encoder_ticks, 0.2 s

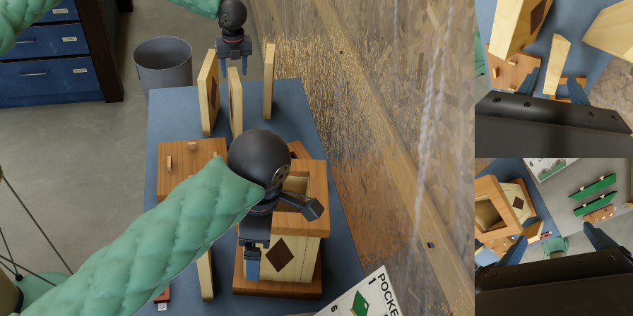R joints 104 36 -90 86 -80 98 -130, 870 -172 512, 0 0 -100, 0 -100 0, 110. L joints 112 74 -121 97 94 -79 -53, 726 617 283, 0 0 -100, 96 28 0, 55. Torso joints 710. Camera 901 -590 1175, -10 67 -73, 99 12 -2
3226,2460,1023,3025,1139,3166,574,110,3324,2892,667,3153,3121,1151,1447,55,710

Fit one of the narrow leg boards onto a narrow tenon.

3225,2460,1022,3026,1138,3165,574,110,3304,2887,662,3149,3116,1174,1448,55,712
